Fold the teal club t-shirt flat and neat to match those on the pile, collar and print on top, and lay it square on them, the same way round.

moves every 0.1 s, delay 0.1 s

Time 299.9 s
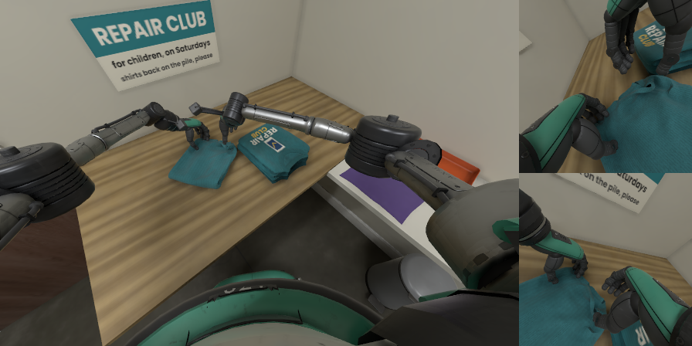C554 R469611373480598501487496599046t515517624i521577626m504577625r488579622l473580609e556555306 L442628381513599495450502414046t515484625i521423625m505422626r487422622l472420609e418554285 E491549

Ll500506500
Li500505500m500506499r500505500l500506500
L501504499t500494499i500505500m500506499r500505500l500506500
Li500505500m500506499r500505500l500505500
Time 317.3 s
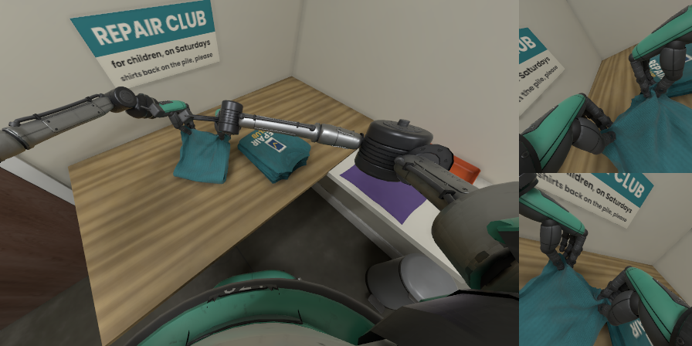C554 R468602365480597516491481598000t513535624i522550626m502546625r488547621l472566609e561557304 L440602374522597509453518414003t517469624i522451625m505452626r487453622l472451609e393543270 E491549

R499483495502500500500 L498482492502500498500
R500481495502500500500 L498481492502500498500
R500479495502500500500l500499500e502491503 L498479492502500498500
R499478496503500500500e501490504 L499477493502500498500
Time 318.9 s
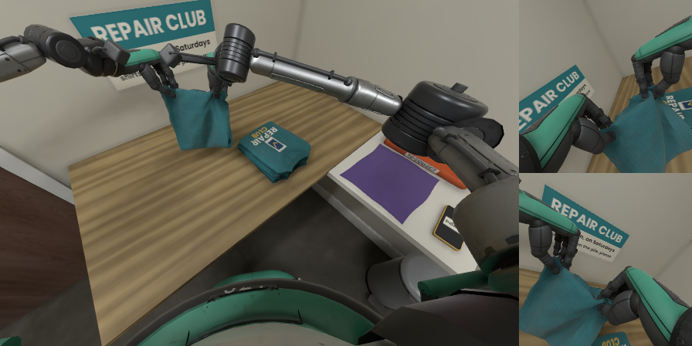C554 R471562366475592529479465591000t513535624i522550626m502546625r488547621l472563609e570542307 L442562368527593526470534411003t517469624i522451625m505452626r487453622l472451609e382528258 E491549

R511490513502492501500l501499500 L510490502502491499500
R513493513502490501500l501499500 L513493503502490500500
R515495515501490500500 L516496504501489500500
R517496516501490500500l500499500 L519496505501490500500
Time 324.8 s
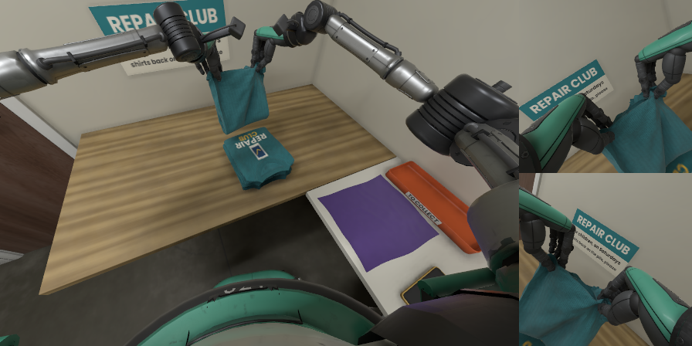C554 R499561398464592516440464571000t514535624i522550626m503546625r488547621l473556608e578539305 L471560384512592538516536408003t515469624i522451625m505451627r487453622l472451609e407526283 E491549

R500516503 L499515502
R500518501499500499500 L500517500
R502519498 L500518498
R503518496 L501519496500500500500e498506499
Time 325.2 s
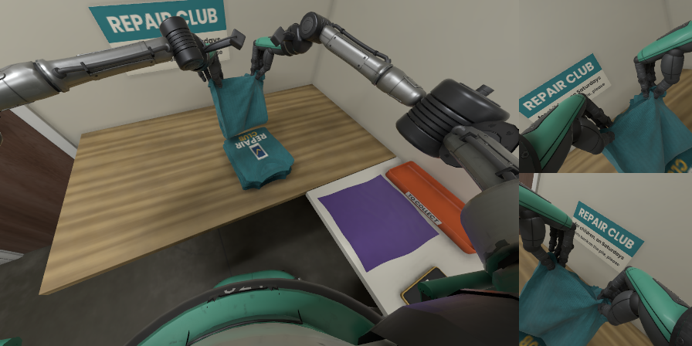C554 R498568400465593514439466572000t514535624i522550626m503546625r488547621l473556608e575541306 L471566385512593536516534407003t515469624i522451625m505451627r487453622l472451609e408528284 E491549

R504517492501500501500 L503518492e497505498
R506516488 L505515488501500500500e496506497
R508513484502500501500 L508513483502500500500e494507496
R510512481 L509514480502500500500e494507496
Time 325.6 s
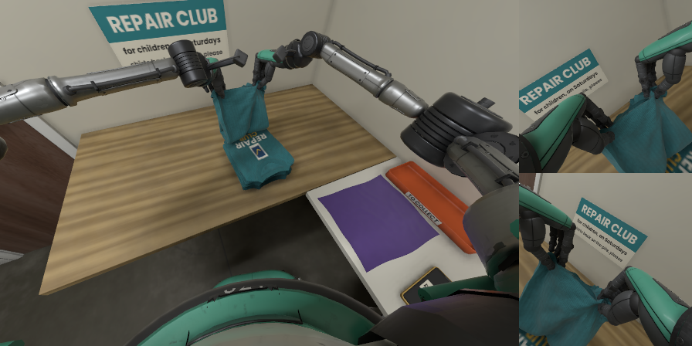C554 R500575396464592515439465571000t514535624i522550626m503546625r488547621l473556608e579545304 L472573382512592537516535408003t515469624i522451625m505451627r487453622l472451609e407531283 E491549

R510514479501500501500 L509515479502499500500
R509512480501500502500 L509513481
R508514481501500502500 L509515481501500501500
R508514482e519503488 L508515482502500501500
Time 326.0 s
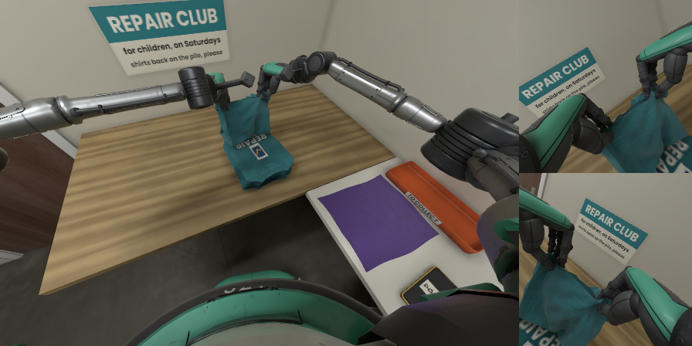C554 R504580388463591517440462571000t514535624i522550626m503546625r488547621l473556608e588548299 L476578374512591539517537409003t515469624i522451625m505451627r487453622l472451609e405534282 E491549

R508514483501500501500 L508516482
R508514483501500501500 L507516482501500500500
R508513483501500501500 L508514483501500500500
R508513483501500501500 L507515483502499500500e500507499
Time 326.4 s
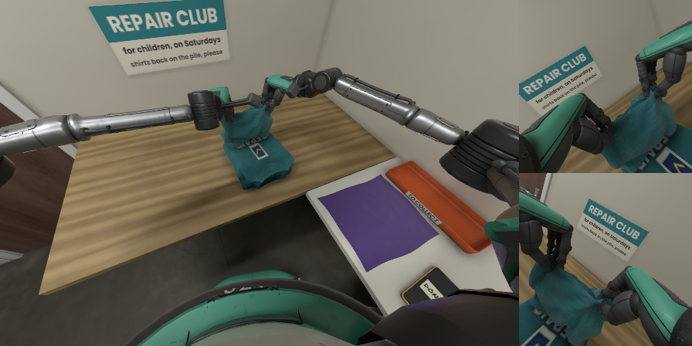C554 R507585382461590519441460570000t514535624i522550626m503546625r488547621l473556608e595550294 L479585367511590541516539410003t515469624i522451625m505451627r487453622l472451609e404538281 E491549

R508513484501500501500 L508514484
R507514485501500501500 L507514484501500500500
R507513486501500502500 L507513485501500500500
R506512486 L506513486502500501500
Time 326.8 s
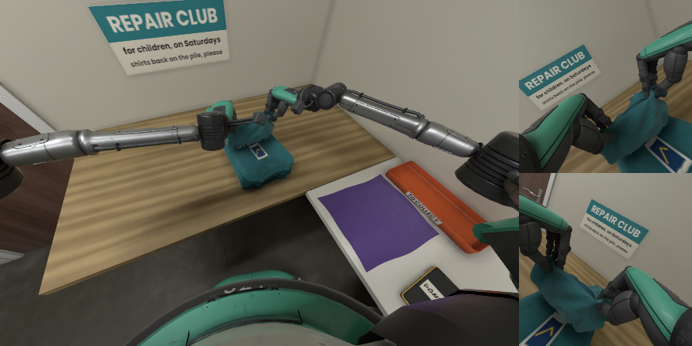C554 R510591375460589520442458570000t514535624i522550626m503546625r488547621l473556608e601551289 L482590361511589543517541411003t515469624i522451625m505451627r487453622l472451609e404541280 E491549

R506511486501500501500 L506512487502500501500
R506510487501500501500 L506511487502500500500
R506510488502500501500 L505510488502500500500
R505508489 L505510489
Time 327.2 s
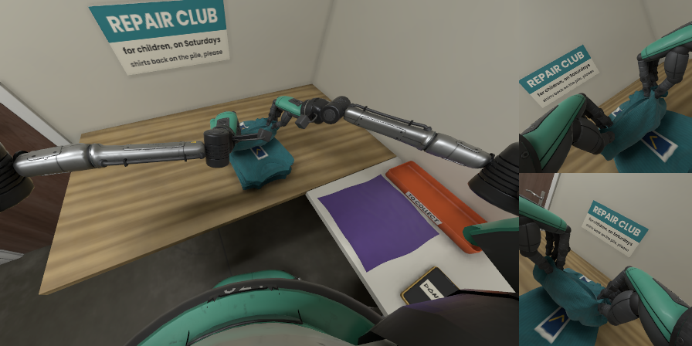C554 R512595370458588522443456569000t514535624i522550626m503546625r488547621l473556608e605553285 L485595356510588546517544412003t515469624i522451625m505451627r487453622l472451609e405545280 E491549

R504508490501500501500 L504509491501499500500e503503501
R503507492 L504508491501499500500
R504507493500500501500 L503507492
R503505494 L503506493501500500500
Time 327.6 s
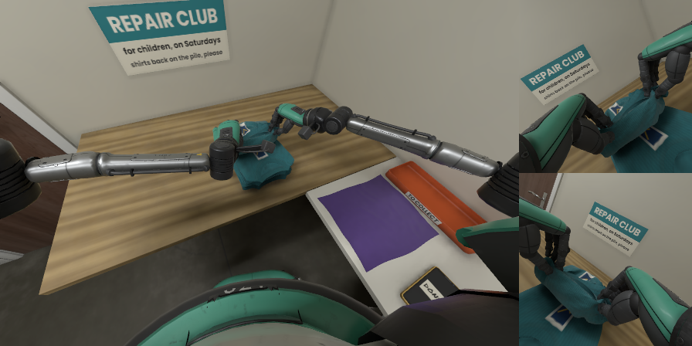C554 R514599367457587523443454569000t514535624i522550626m503546625r488547621l473556608e607553281 L486598352510587548517546413003t515469624i522451625m505451627r487453622l472451609e406547280 E491549

R502503495
L500501499
hold
hold
hold
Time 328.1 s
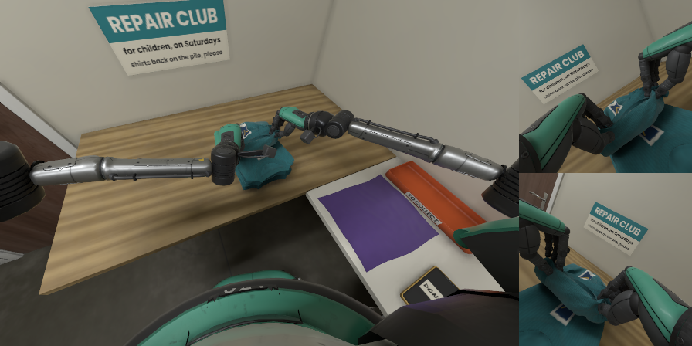C554 R515600365457587523444454569000t514535624i522550626m503546625r488547621l473556608e608554280 L487600351510587548517546413003t515469624i522451625m505451627r487453622l472451609e406548280 E491549

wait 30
R501500498 L501500497
R503501496501500501500 L503501495
R504502494 L504502493
R505502492 L505503492501500500500
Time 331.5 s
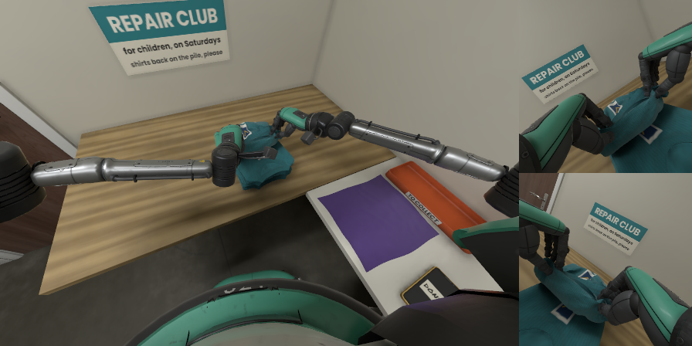C554 R515600364456587524444453568000t514535624i522550626m503546625r488547621l473556608e609554279 L487600350510587548517546413003t515469624i522451625m505451627r487453622l472451609e407548280 E491549

R505503490 L506503490
R506504490501500500500 L506504489501500501500
R506504490501501501500 L506504489
R506505488 L506505489
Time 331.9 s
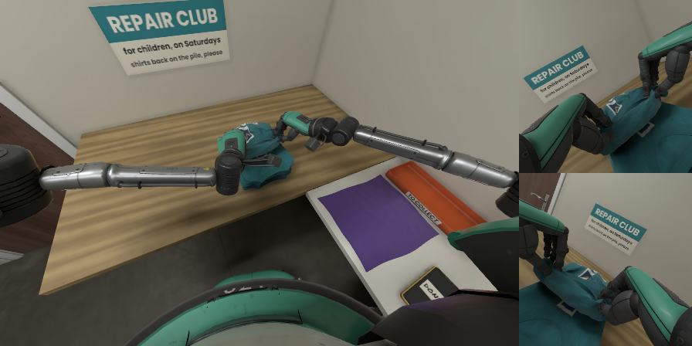C554 R517602361456587525444452568000t514535624i522550626m503546625r488547621l473556608e611553276 L490602346509586549517548414003t515469624i522451625m505451627r487453622l472451609e408550280 E491549

R506506488 L506505488e505503502
R506506488 L506505488501500500500
R505506490501500501500 L506506489
R505505490 L505506490501499500500
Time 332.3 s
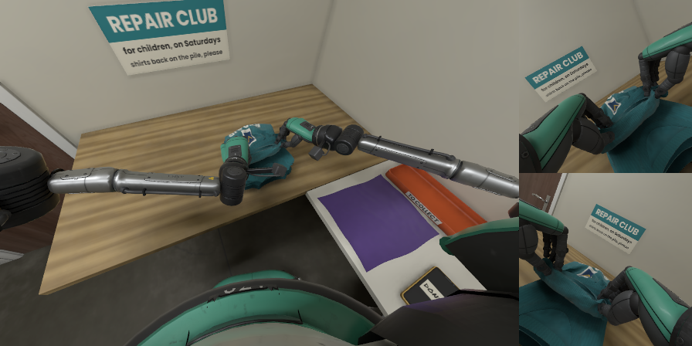C554 R520604356456586525445452568000t514535624i522550626m503546625r488547621l473556608e614554272 L492604341509586550517548414003t515469624i522451625m505451627r487453622l472451609e409552281 E491549

R505506490 L504506491
R504505492 L504505492
R503505493 L503505493
R502504495 L502503494
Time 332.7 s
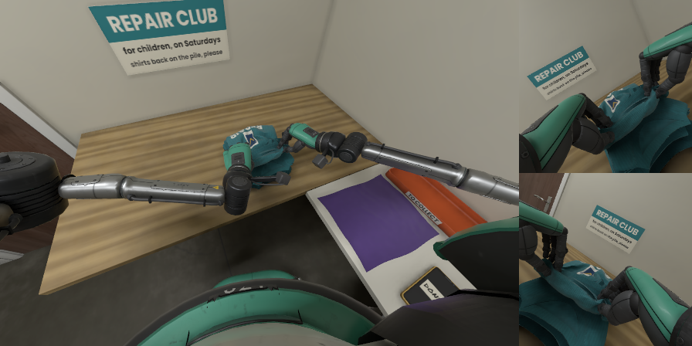C554 R521606353455585526446451568000t514535624i522550626m503546625r488547621l473556608e615554269 L494606338508586551518549415003t515469624i522451625m505451627r487453622l472451609e411554281 E491549

R502502497 L501502496
hold
R500500499
hold
L500500500
hold
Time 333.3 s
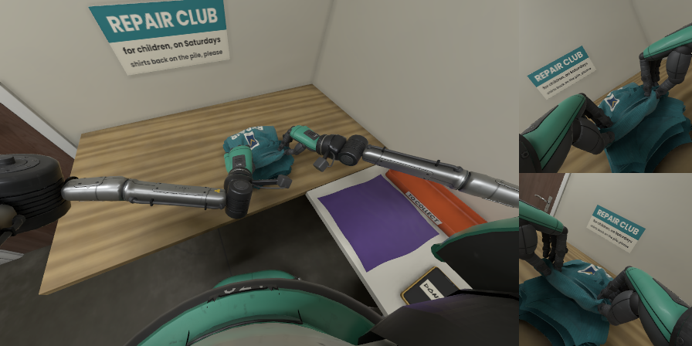C554 R522607352455586526446451568000t514535624i522550626m503546625r488547621l473556608e616554268 L494607337508586551518549415003t515469624i522451625m505451627r487453622l472451609e411555280 E491549

R499496501 L499497501
R499492502 L499492502
R498487503 L498487504e496491501
R498484504 L497484505e495488502
R496481506499499499500 L496482507499501500500
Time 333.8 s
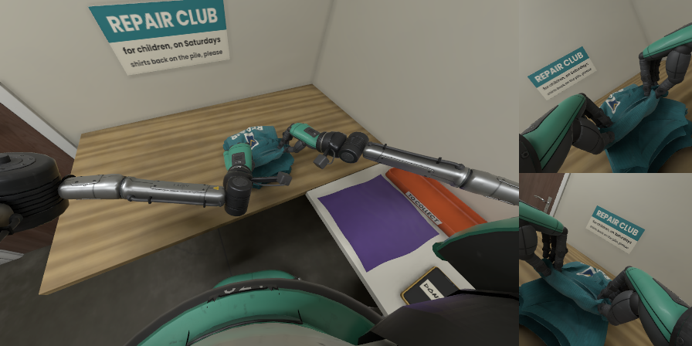C554 R522604352455586526446451568000t514535624i522550626m503546625r488547621l473556608e616553269 L494604338509586551518549414003t515469624i522451625m505451627r487453622l472451609e411554281 E491549

R496480507 L496481508
R495478508 L495478509499500499500
R495477509499500499500 L495477510499500499500
R493476511 L494476512
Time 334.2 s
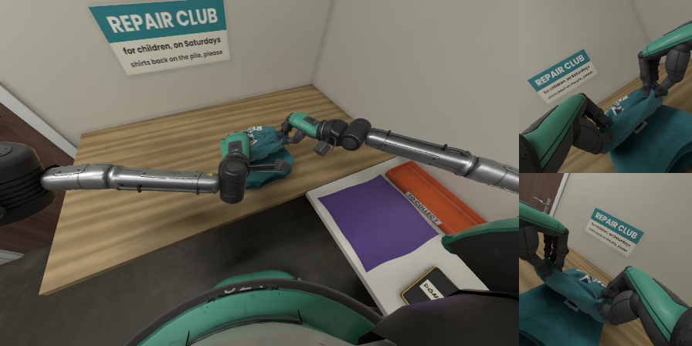C554 R520597355456586525445452568000t514535624i522550626m503546625r488547621l473556608e616550271 L492597341509586549517548414003t515468624i522451625m505451627r487453622l472451609e408550281 E491549

R493475513499499498500 L493475514498501500500e493483500
R492474515498499498500 L492475515e493482500
R492473517 L491474517498500500500e494482500
R491474519499500499500 L491475519497500500500
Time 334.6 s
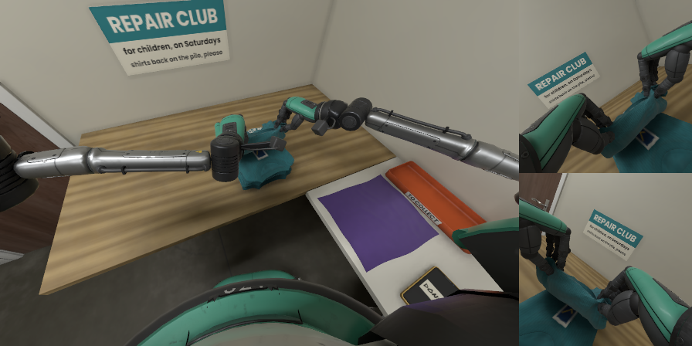C554 R517587360458588523443455569000t514535624i522550626m503546625r488547621l473556608e613549276 L490587346510587548517546413003t515469624i522451625m505451627r487453622l472451609e406544281 E491549

R491473521499500498500e487494519 L491473520
R490473522498500498500 L490474521498501499500
R489474522498500498500 L489475522498501499500
R489476522 L488474523498500500500
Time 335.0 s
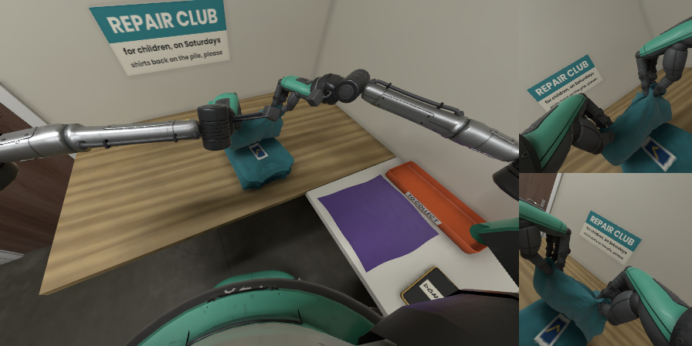C554 R514577369459589520442457570000t514535624i522550626m503546625r488547621l473556608e608547284 L486578354510589544516543411003t515469624i522451625m505451627r487453622l472451609e404538281 E491549

R489477523499500498500 L489474523498500500500
R489477523499500498500 L489474523498500500500e500484501
R489477523498499498500 L489474523498500499500
R489479523 L488475523498501499500
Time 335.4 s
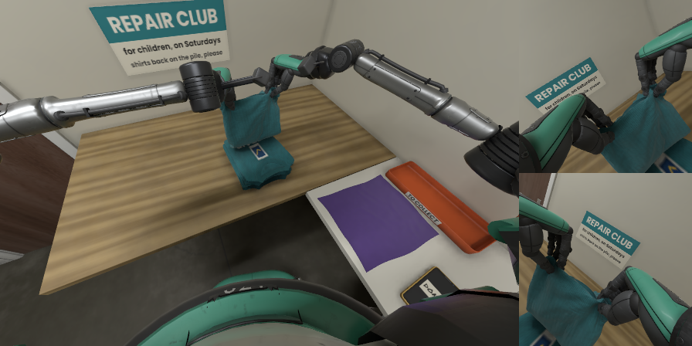C554 R509568378461590518441461570000t514535624i522550626m503546625r488547621l473556608e600546292 L482568364511590541516540410003t515469624i522451625m505451627r487453622l472451609e403533281 E491549

R489482523499500499500 L488478522498501500500
R489487523499500498500 L488484522498500500500
R489492522 L490490522498500500500
R490497520499500499500 L490496521
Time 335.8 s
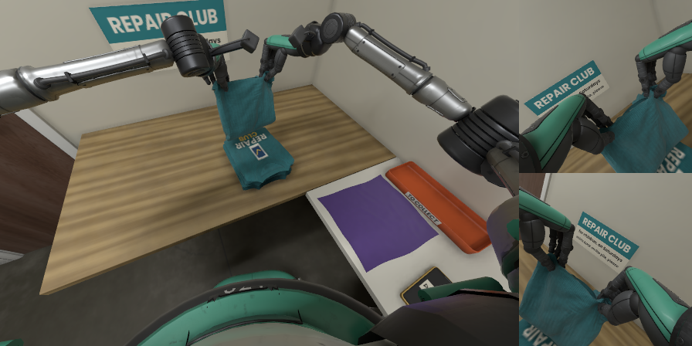C554 R505561387463592516439463571000t514535624i522550626m503546625r488547621l473556608e590543299 L477559373511592538516537408003t515469624i522451625m505451627r487453622l472451609e404529282 E491549

R491501520 L491500519499500500500
R492504518500500499500 L491504518e503499502
R492506516 L492506517
R494506515 L493507514500500500500
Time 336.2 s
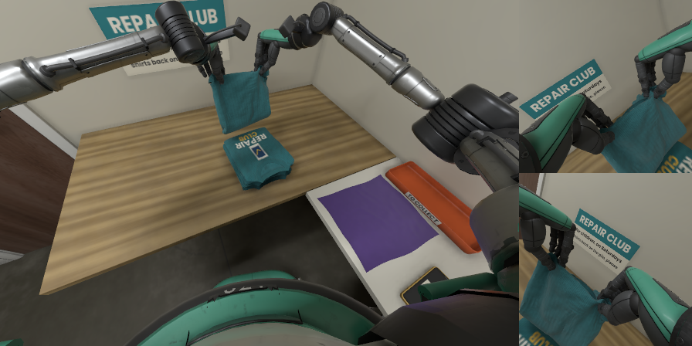C554 R501561395464592514439465571000t514535624i522550626m503546625r488547621l473556608e580542304 L474559381512592537516535407003t515469624i522451625m505451627r487453622l472451609e406528283 E491549

R495506513 L495506512
R496505509 L496505508
L498502504500500500500
L499500500
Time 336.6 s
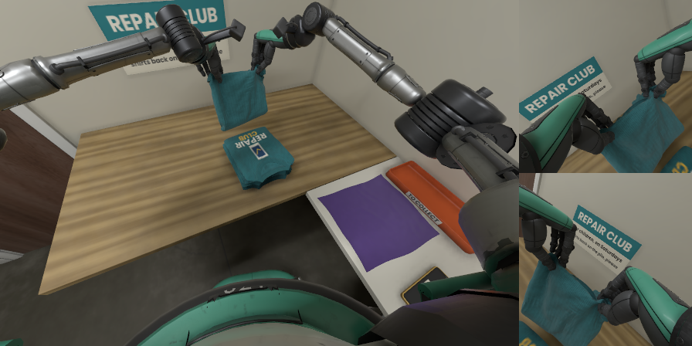C554 R499563400464592514438465571000t514535624i522550626m503546625r488547621l473556608e574542306 L471562386512592536516534407003t515469624i522451625m505451627r487453622l472451609e408529284 E491549

hold
hold
R500500500499500499500
hold
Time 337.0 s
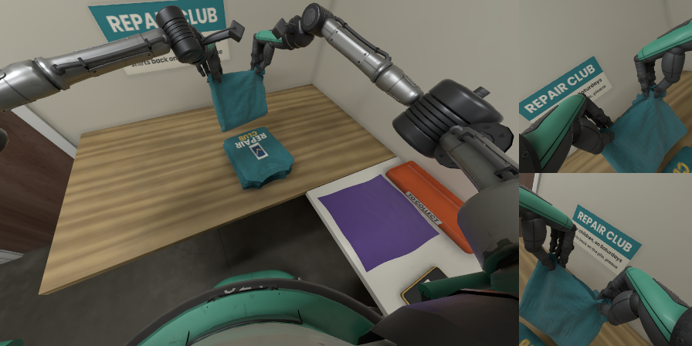C554 R498563400464592515439465571000t514535624i522550626m503546625r488547621l473556608e574542306 L471562386512592536515534407003t515469624i522451625m505451627r487453622l472451609e408529284 E491549

hold
hold
hold
hold
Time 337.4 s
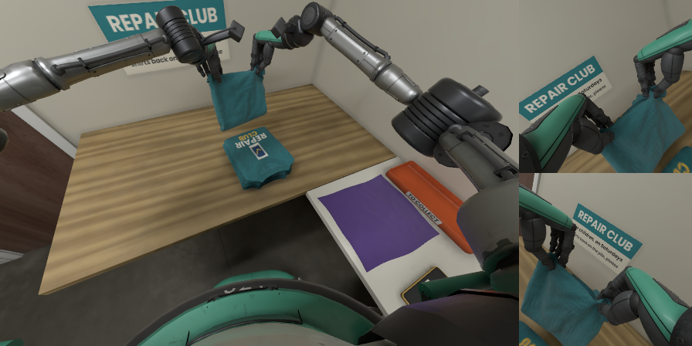C554 R498563400465593514438466571000t514535624i522550626m503546625r488547621l473556608e573541306 L471562386512592536516534407003t515469624i522451625m505451627r487453622l472451609e408529284 E491549

hold
hold
hold
hold
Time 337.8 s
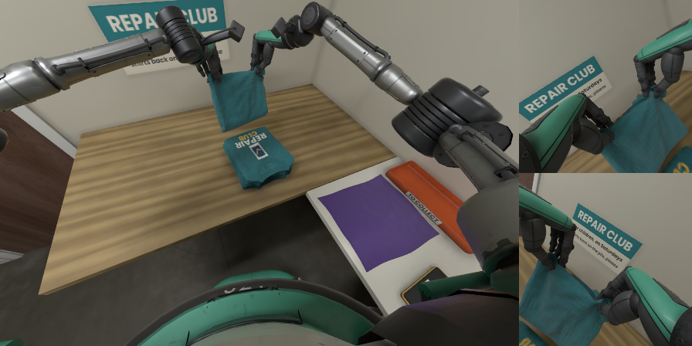C554 R498563400465593514438466571000t514535624i522550626m503546625r488547621l473556608e573541306 L471562386512592536516534407003t515469624i522451625m505451627r487453622l472451609e408529284 E491549

hold
hold
hold
hold
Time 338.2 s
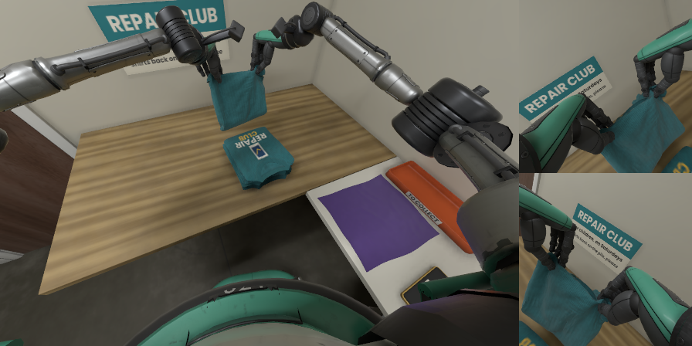C554 R498563400465593514438466571000t514535624i522550626m503546625r488547621l473556608e573541306 L471562386512592536516534407003t515469624i522451625m505451627r487453622l472451609e408529284 E491549

hold
hold
hold
hold
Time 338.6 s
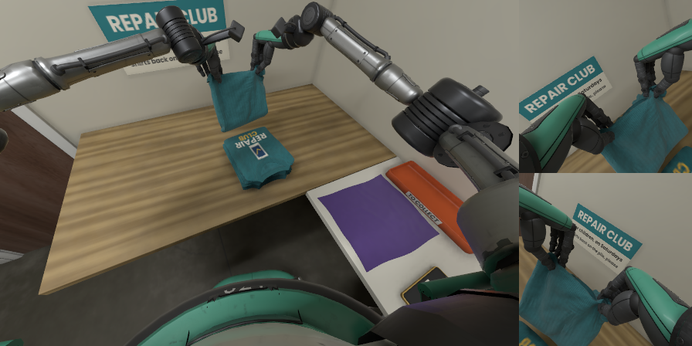C554 R498563400465593514438466571000t514535624i522550626m503546625r488547621l473556608e573541306 L471562386512592536516534407003t515469624i522451625m505451627r487453622l472451609e408529284 E491549

hold
hold
hold
hold
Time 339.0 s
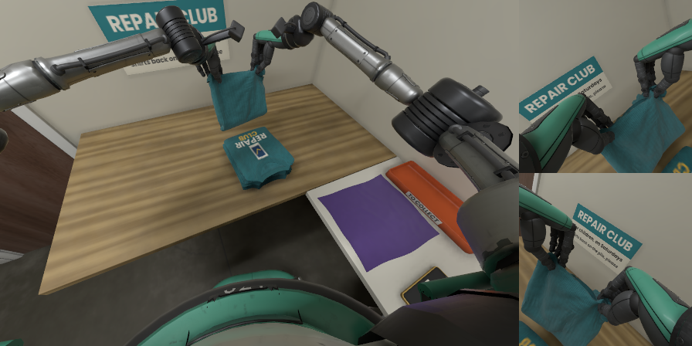C554 R498563400465593514438466571000t514535624i522550626m503546625r488547621l473556608e573541306 L471562386512592536516534407003t515469624i522451625m505451627r487453622l472451609e408529284 E491549

hold
hold
hold
hold
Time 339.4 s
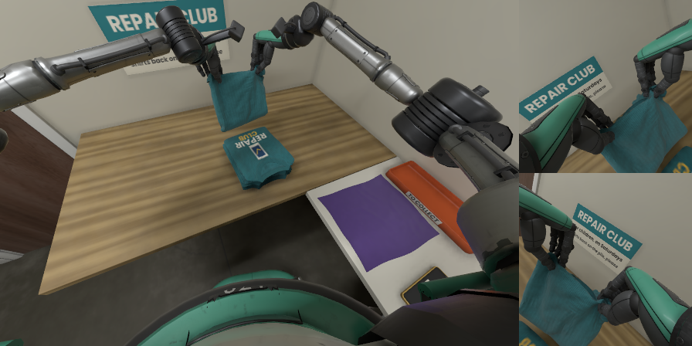C554 R498563400465593514438466571000t514535624i522550626m503546625r488547621l473556608e573541306 L471562386512592536516534407003t515469624i522451625m505451627r487453622l472451609e408529284 E491549

hold
R501500499
R500503499e503498498 L499503500
R500507499501500501500 L499506500
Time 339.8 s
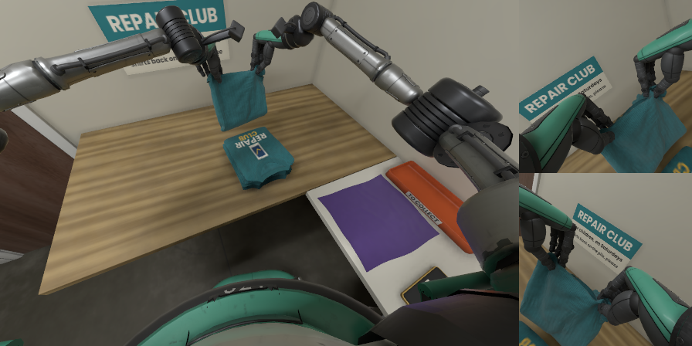C554 R498563400465593514438466571000t514535624i522550626m503546625r488547621l473556608e573541306 L471562386512592536516534407003t515469624i522451625m505451627r487453622l472451609e408529284 E491549

R499509499 L498510500501500500500
R500512498 L498511500
R499512498 L498512499501499500500
R499512497501501501500 L498512498501499500500
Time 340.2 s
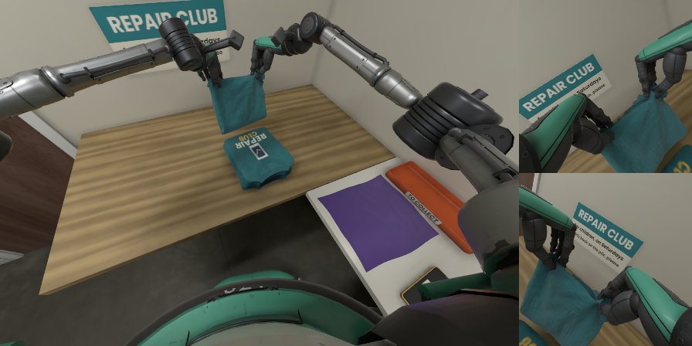C554 R498567400464592515439465571000t514535624i522550626m503546625r488547621l473556608e574543306 L470566386512592537515535408003t515469624i522451625m505451627r487453622l472451609e408531284 E491549

R499512496 L498513497502500500500
R501513495501501502500 L499513496502500500500
R502511493502500502500 L501512493503499500500
R505511490502500502500 L504512489503499500500
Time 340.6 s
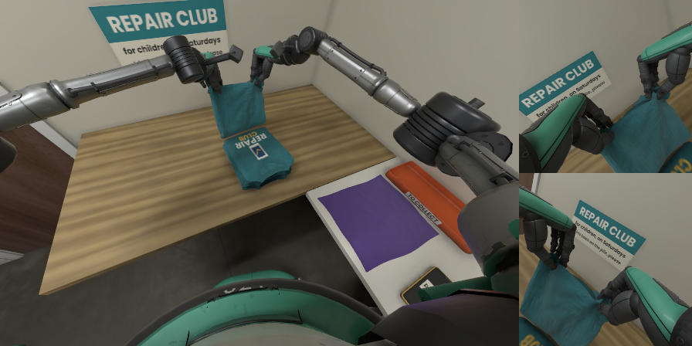C554 R498572399463591516440463571000t514535624i522550626m503546625r488547621l473556608e576546304 L470571386511591539516537409003t515469624i522451625m505451627r487453622l472451609e406534283 E491549

R507510486503500502500 L507511485504499501500e495506496
R509511483503501503500 L509511482504499501500e495505496
R509511481503501503500 L510512481504499500500
R509512482503501503500 L509513481504500500500
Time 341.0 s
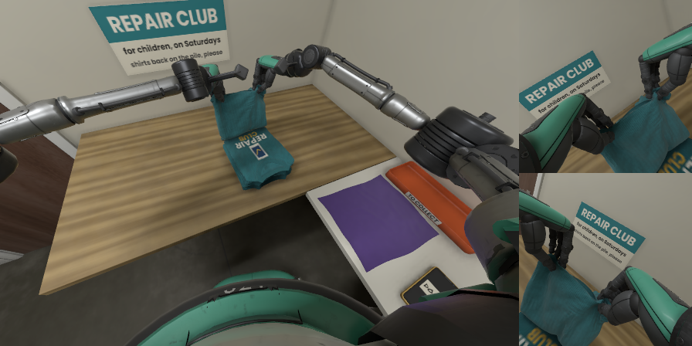C554 R500577394460590520442459570000t514535624i522550626m503546625r488547621l473556608e584550300 L472575380510589544517542411003t515469624i522451625m505451627r487453622l472451609e405537281 E491549

R508512483503500503500 L508513482504500501500
R508513484503500503500 L508515482504499501500
R508513484503500503500 L509515483504499501500
R509514483503501503500 L509515482504499500500
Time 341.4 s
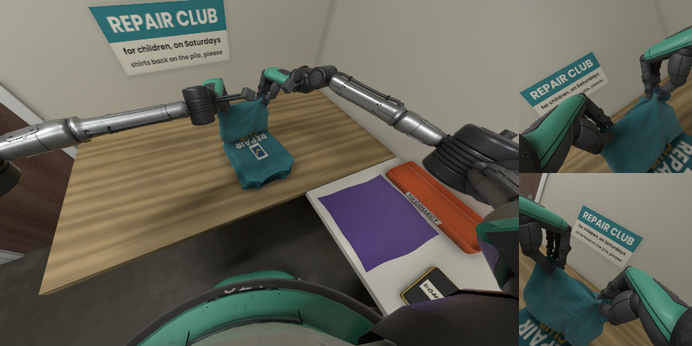C554 R503582387457587524444453569000t514535624i522550626m503546625r488547621l473556608e592554295 L475581373509587549517547414003t515468624i522451625m505451627r487453622l472451609e404541280 E491549

R509514483503501503500 L508514482505499500500
R509514483503500504500 L508514483505499500500e501509498
R508514484503500504500 L508515483504500501500
R508514484503500503500 L509514483504500501500
